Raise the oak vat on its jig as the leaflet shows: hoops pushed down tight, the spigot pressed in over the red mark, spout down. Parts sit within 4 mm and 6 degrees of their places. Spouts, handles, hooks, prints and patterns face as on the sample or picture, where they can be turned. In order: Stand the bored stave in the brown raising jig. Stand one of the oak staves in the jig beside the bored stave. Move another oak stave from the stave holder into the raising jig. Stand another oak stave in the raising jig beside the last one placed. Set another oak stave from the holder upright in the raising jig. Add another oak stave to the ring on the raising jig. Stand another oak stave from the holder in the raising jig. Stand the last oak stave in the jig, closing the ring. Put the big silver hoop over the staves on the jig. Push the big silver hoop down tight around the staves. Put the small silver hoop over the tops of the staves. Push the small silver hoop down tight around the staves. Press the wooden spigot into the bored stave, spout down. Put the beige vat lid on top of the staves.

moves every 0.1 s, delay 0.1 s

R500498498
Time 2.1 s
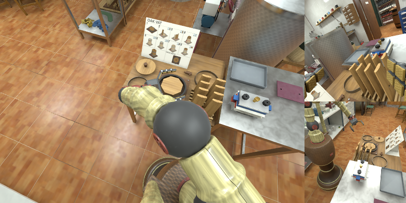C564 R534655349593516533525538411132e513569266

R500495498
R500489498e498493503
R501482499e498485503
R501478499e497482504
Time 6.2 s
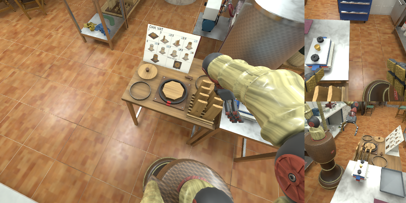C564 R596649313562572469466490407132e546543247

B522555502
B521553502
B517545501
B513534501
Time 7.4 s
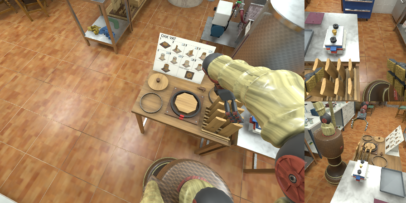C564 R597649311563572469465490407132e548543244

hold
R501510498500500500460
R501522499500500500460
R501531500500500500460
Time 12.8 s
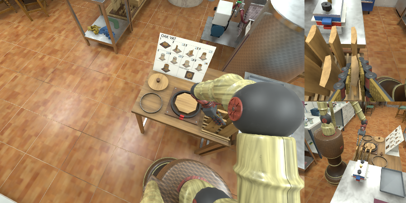C564 R598695312562572469465490407014e550561270

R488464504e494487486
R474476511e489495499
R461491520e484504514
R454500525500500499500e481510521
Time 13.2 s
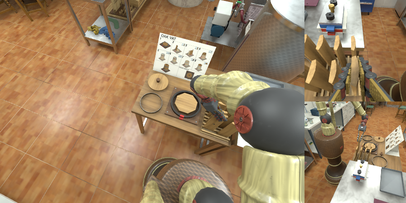C564 R590684317562572469465491407014e546558269

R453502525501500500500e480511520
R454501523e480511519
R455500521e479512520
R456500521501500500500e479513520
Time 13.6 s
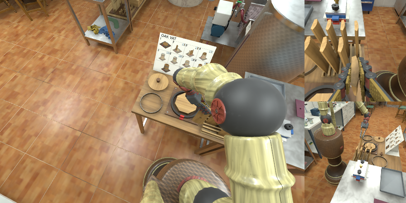C564 R571685327563571470465491407000e538561274

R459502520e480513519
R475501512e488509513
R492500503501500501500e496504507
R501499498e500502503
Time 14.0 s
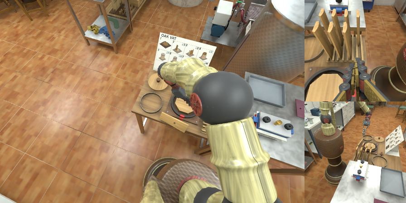C564 R558685333563571470465492407000e533564278

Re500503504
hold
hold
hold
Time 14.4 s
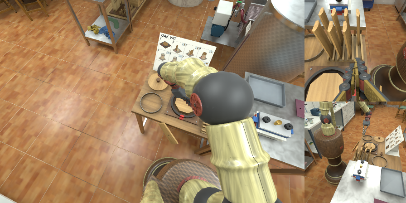C564 R558685334563572470465492407000e533564279

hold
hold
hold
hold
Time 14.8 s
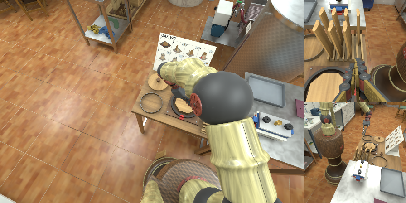C564 R558685334563572470465492407000e533564279

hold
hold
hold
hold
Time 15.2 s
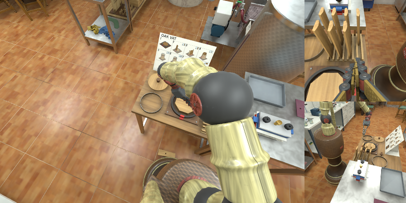C564 R558685334563572470465492407000e533564279

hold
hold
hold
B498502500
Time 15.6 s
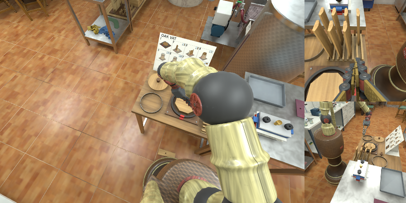C564 R558685334563572470465492407000e533564279

B495505500
B491510500
B487515500
R499498498 B483519500
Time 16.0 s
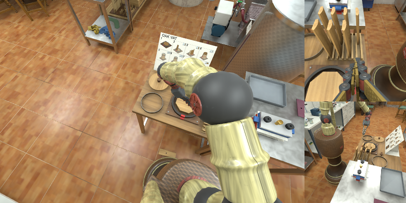C564 R557685334563572470465492407000e530564278

B479522500
B476526500
B473529500
B471532500
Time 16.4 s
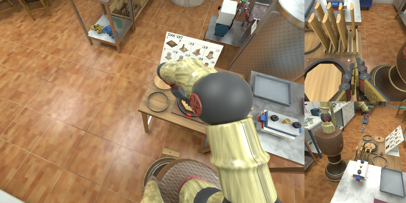C564 R558685334563572471465492407000e530564278

B469534500
B467537501
B465538501
B464539500
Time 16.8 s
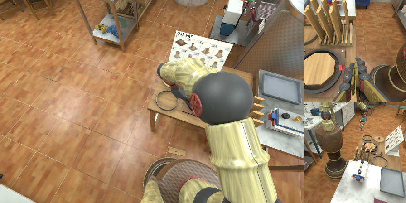C564 R558685334563572470465492407000e529564278

B464539500
B464539500
B465538500
B466538500
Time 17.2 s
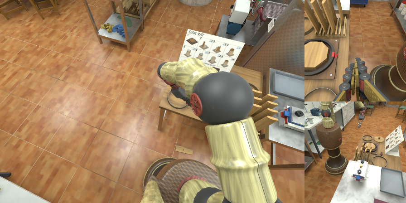C564 R558685334563572471465492407000e530564278

B467536500
B469534500
B472531500
B475528500
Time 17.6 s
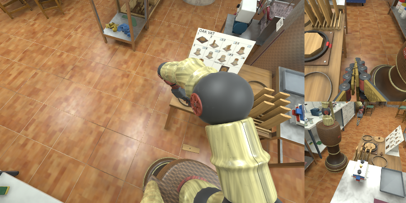C564 R559685334563572471465492407000e531564278

B478524500
B481521500
B484517501
B488513500
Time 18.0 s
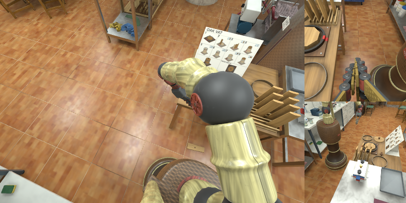C564 R559685334563572471465492407000e532564278

B492508500
B496504500
hold
hold
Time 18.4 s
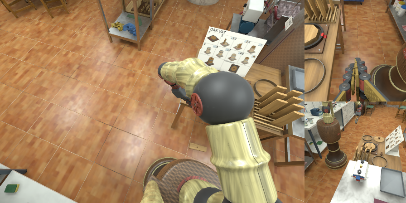C564 R559685334563572471465492407000e534564279

hold
hold
hold
R500500498
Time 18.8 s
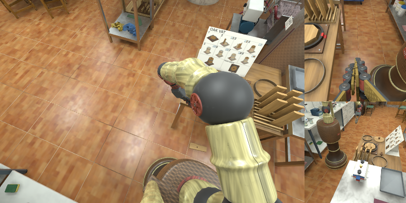C564 R558685334563572471465492407000e533564279

R501504498e499508504
R501509499e499513503
R501513499e499518503
R500516499e499521503
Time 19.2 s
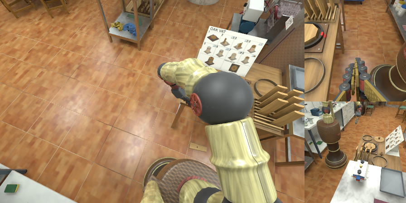C564 R558686334563572471465492407000e533565279

R500520498e499524504
R500525498e499526506
R501523498e499525505
R501521499e499524504
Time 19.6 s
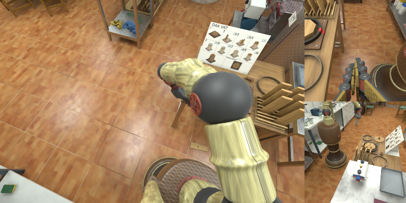C564 R558687334563572470465492407000e533566280

R500519499e499523503
R500518498e499522503
R500517498e499521503
R501516498e499521503
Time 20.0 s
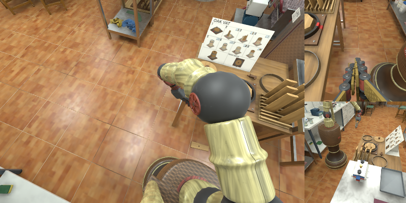C564 R558687334563572470465492407000e533566280

R501517499e499521503
R500516499e499521503
R500516499e499521503
R500517498e499521503
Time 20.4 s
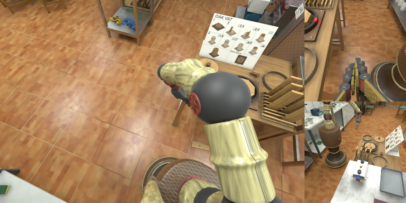C564 R558687334563572470465492407000e533566280

R501516498e499520503
R501517498e499520504
R500516499e499520504
R500515499e499520503
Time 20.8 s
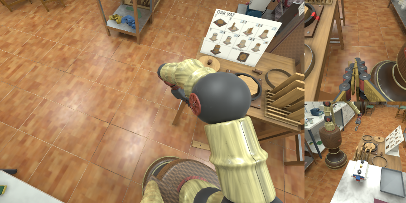C564 R558688334563572470465492407000e533566280

R500515499e499520503
R500515498e499519503
R500514498e499518503
R500513499e500518502
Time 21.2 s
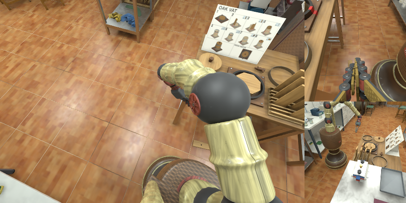C564 R558688334563572470465492407000e533566280

R501515499e499519503
R501516499e499519504
R500514499e499518504
R500513499e500517502
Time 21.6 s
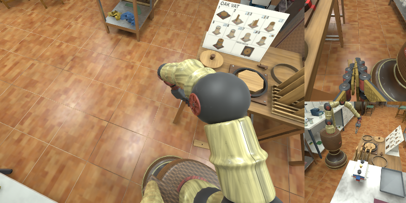C564 R558688334563572470465492407000e533566280

R500514498e500518502
R501515498e500519503
R500515499e500519503
R500514500e500519503
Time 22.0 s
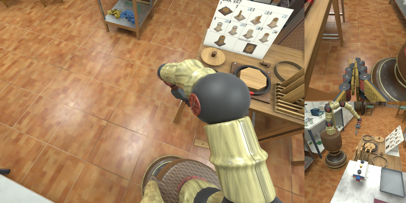C564 R558688334563572470465492407000e533566280

R500514499e500519503
R501515499e500518503
R501514498e500518503
R500513499e500517502
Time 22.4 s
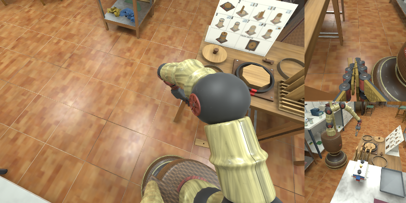C564 R558688334563572470465492407000e533566280

R500509499e500516501
R500505499e500512501
hold
Re500503503
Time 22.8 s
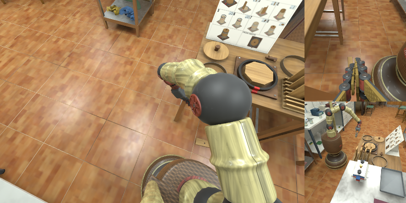C564 R558686334563572471465492407000e533565279

hold
hold
R507506493501500502540
R516514486503499505500
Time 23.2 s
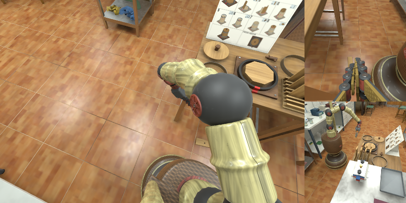C564 R558686334563572471465492407000e533564278

R525521478504498508500
R530525474505498510500
R533529471505498511500
R533530471506498512500
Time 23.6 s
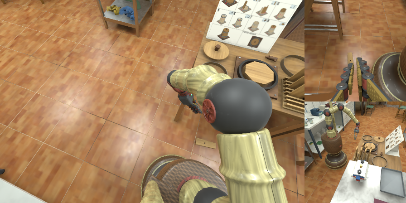C564 R569696325554581476468494406014e542561271

R533530471506498512500
R533530472506498511500
R533531473505498510500
R533532474505498510500
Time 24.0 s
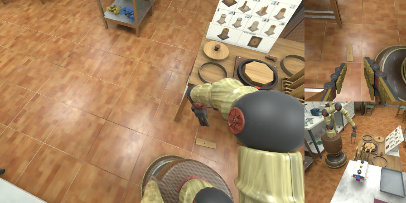C564 R583710314540590484471496404040e552561265

R534534476505499510500
R534534478504499509540
R533536479504499508540
R533537481504499508540
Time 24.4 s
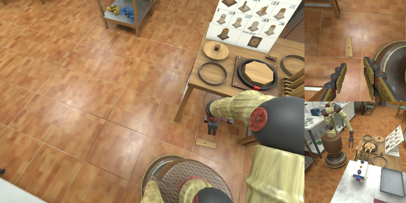C564 R596725304527596491473498404040e564566266

R534538483503499507540
R534539484502499506540
R533540487502499506540
R532540489502499506538
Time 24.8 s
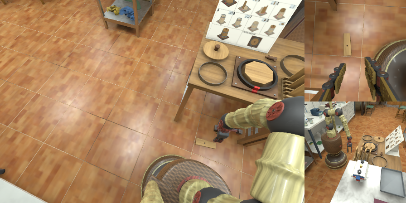C564 R610741297516599495474499403052e583576272

R532540490502500505500
R531540491502500504500
R530542492502500504500
R529544494501500504500e546543509
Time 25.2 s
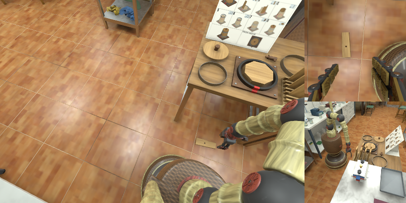C564 R622759293507600498475500403086e604590277

R527547496501500504500e539547507
R523548499501500503500e533549507
R519549502501500502500e529551509
R514550505501500501500
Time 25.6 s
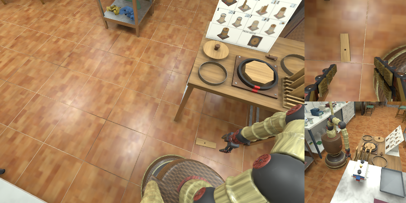C564 R632778292501600499475500403086e619608280

R509551508
R506551510501500500500
R503552511
R501552511
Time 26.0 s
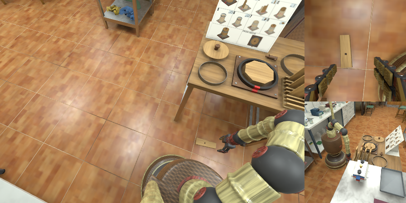C564 R636800295500600500474500403086e624630284

R501552512
R501551512
R501551512
R501551512
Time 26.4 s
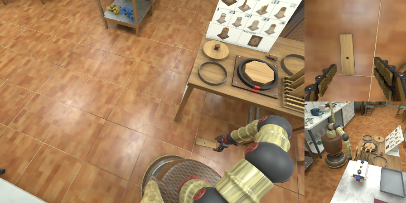C564 R637822299500600500474500403086e622653286

R501551512
R500548511
R500538509
R500527507
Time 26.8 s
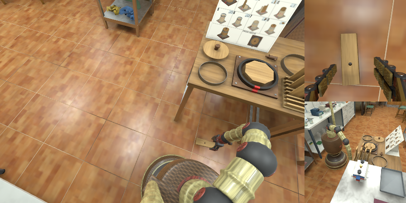C564 R637843304500600500475500403086e618674285

R500513505
R499504501
hold
R500498500500500500500
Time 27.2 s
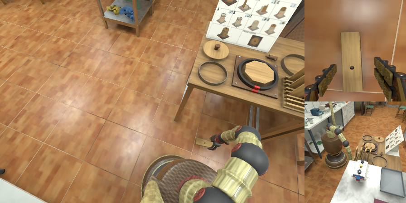C564 R638849305500600500475500403086e617679285

hold
hold
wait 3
R499498501
hold
